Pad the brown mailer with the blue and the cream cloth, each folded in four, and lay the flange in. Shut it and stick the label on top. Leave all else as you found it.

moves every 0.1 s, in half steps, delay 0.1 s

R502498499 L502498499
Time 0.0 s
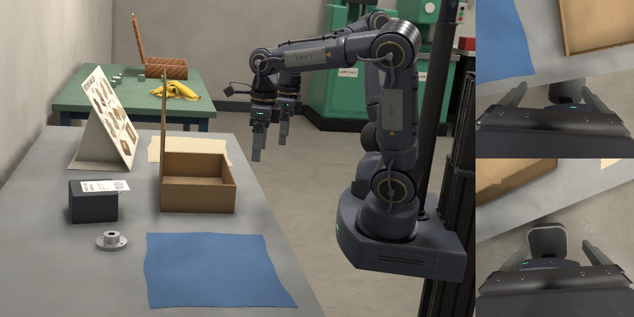C516 R542606681500600500515500599110e606521717 L520599609500600500514500599110e586522571

R502494499 L502494499
R502484499e500486500 L502484499e500486500
R503470501e500468500 L503470501e498468501
R503458501e500458500 L503458501e498458501
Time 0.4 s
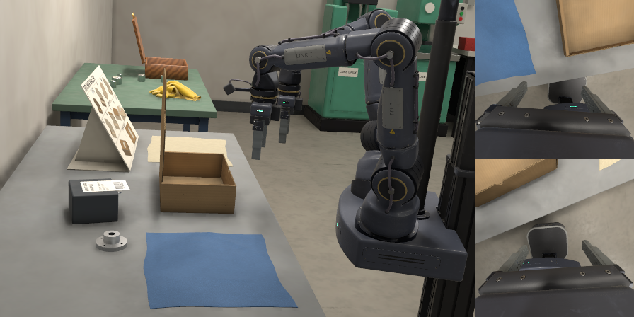C516 R542603681500600500515500599110e606518717 L520595609500600500514500599110e586519571

R502450499e503458501 L503448501e500458500
R502448499e503458501 L502448499e502458499
R503452501e500458500 L502452499e500458500
R503458501e500458500 L502458499e498458501
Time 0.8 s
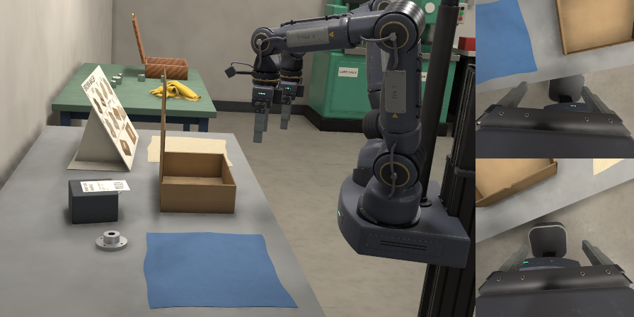C516 R542592681500600500514500599110e607509717 L520585609500600500514500599110e586510571

R500458500e497458499 L501458502e498458501
R502460499e497458499 L503460501e498458501
R502460499e498458501 L502460499e500458500
R503458501e500458500 L502458499e500458500
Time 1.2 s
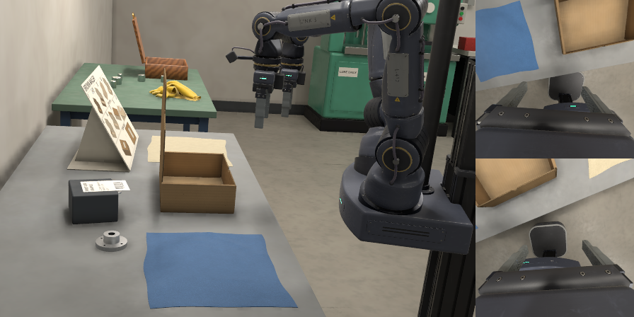C516 R542583681500600500514500599110e606500717 L520576609500600500514500599110e586500571

R503456501e500458500 L503456501e500458500
R503460501e498458501 L503460501e498458501
R502470499e495460498 L502470499e496460502
R502484499e495474498 L502484499e496474502
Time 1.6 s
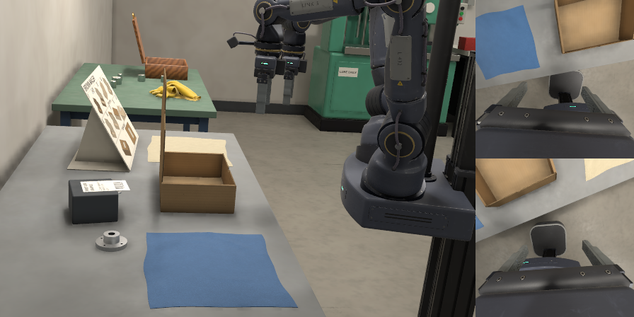C516 R542575681500600500515500599110e606491717 L520568609500600500514500599110e586491571

hold
hold
hold
hold
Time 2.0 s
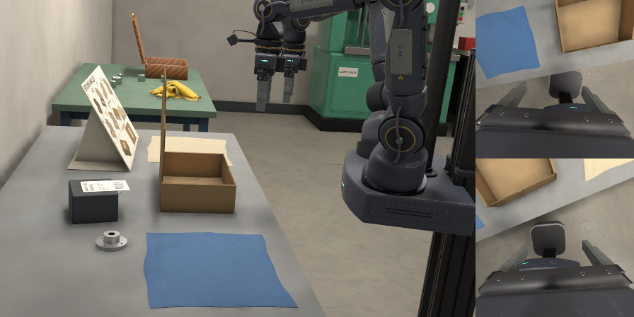C516 R542575681500600500515500599110e606490717 L520568609500600500514500599110e586490571

hold
B502503505
B505509516
B510517531
B514525544
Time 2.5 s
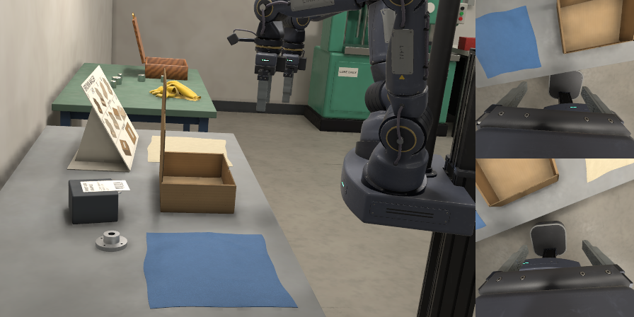C516 R539575677500600500511500599110e600490713 L519567604500600500511500599110e586490566

B518533557
B520538565
B522542572
B522543574
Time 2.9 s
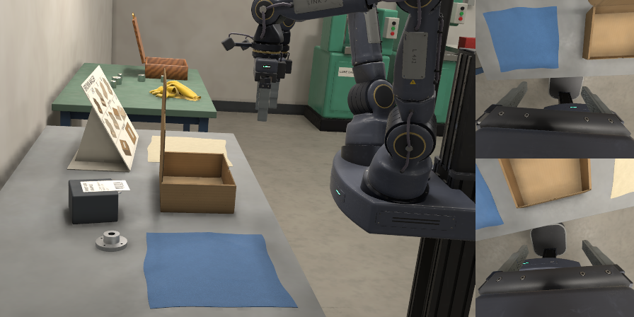C516 R524575647500600500494500600110e577490692 L518568572500600500494500600110e591490545

B522542574
B520538568
B518535562
B516530552
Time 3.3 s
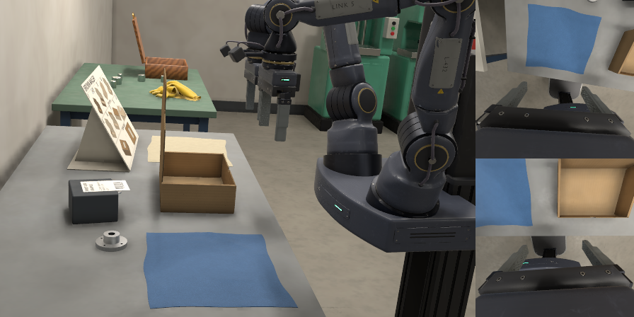C516 R515575609500600500473500596110e557490665 L524568534500600500473500596110e601490524

B513523540
B508514526
B503506511
hold
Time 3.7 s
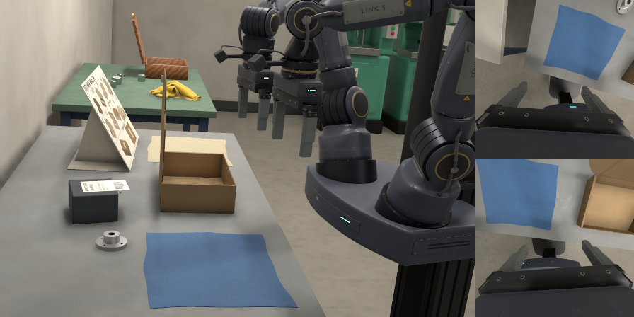C516 R513575588500600501463500593110e551490653 L530568516500600501463499593110e607490516

hold
R500500500
hold
hold
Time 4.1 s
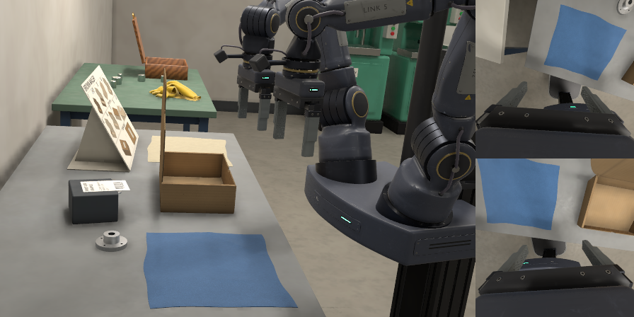C516 R513575590500600500463500593110e551490653 L530567517500600500463500593110e606490516

hold
hold
R493512490500502500460 L499512507500502500460
R482526478500504500460 L498530514500504500460
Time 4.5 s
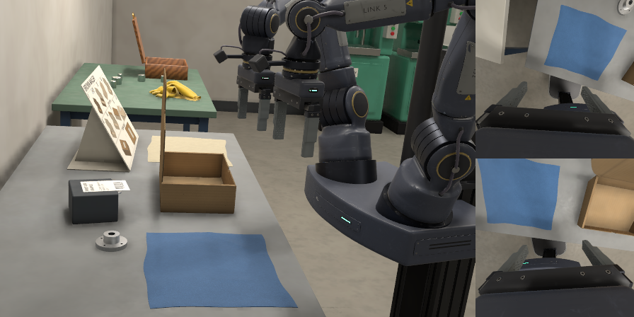C516 R512576589500600500464500593110e550490652 L530568517500600500464500593110e606490516

R467548461500506500460 L494556523500506500460
R452564446500508500500 L491574531500508500460
R445576436500510500460 L490588537500510500460
R439582430498510501460 L489594539500510500463
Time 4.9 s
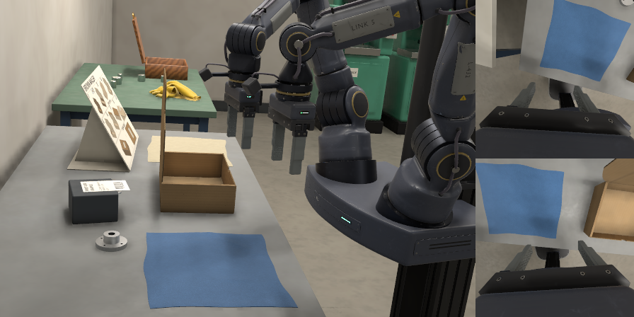C516 R503589578501600501469500595079e537494638 L528584523501600500469500595063e598491516

R442580431499510503461 L491592540501510502500
R442580431499510503500 L491592540499510503500
R440582432498510501500 L490594541498510501500
R438584431498510501500 L489596539500510500500
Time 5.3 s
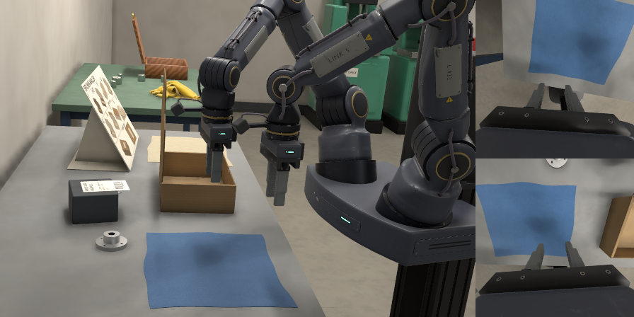C516 R490607562501600501476500597040e523506619 L525604532500600500476500597040e583495517

R439582433498510501500 L489592539501510502500
R443580433499510503500 L491590539501510502500
R448576439 L491582536
R454570445498504501500 L491574531500504500500
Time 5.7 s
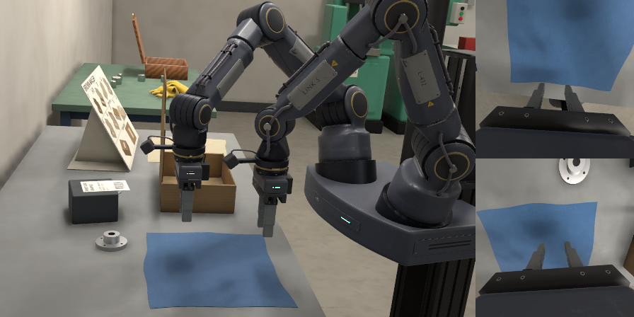C516 R478624548500600501482499598040e513523603 L522624539500600500482500598040e566503521

R458564454 L492566529
R464558460 L494558523
R476540470 L497540517
R486526480 L499528512
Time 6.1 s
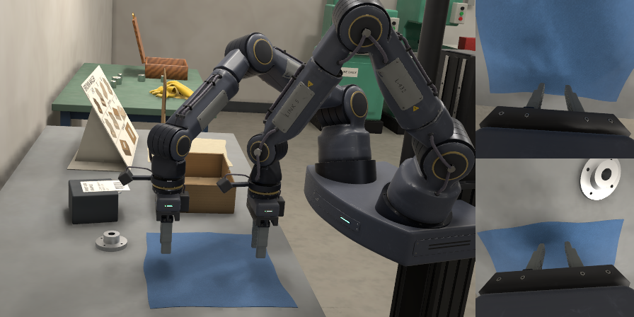C516 R470637539501600500483500599040e509539594 L521637544501600500484500599040e555510526

R494510492
L501502502
L501498502
hold
hold
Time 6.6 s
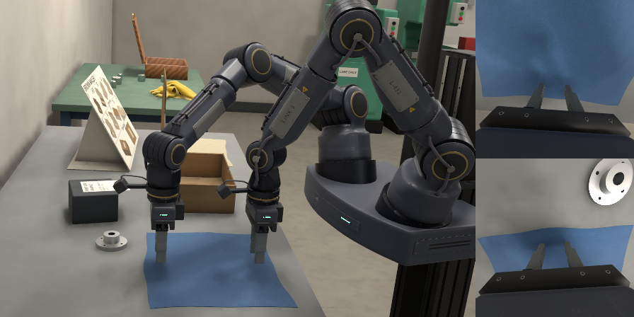C516 R469639538500600500483500599040e509541593 L521638545500600500483500599040e554511527

hold
L503498501
R503496501
L503498501
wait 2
R501504502 L501502502
R503514501 L501512502
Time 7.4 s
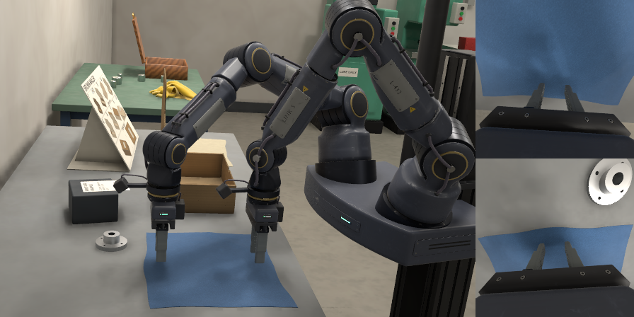C516 R469638538500600500483500599040e509541593 L521638545500600500483500599040e554511527

R503522501 L503520501
R502524499501500502500 L503522501
R501520502 L503518501
R503512501 L501510502
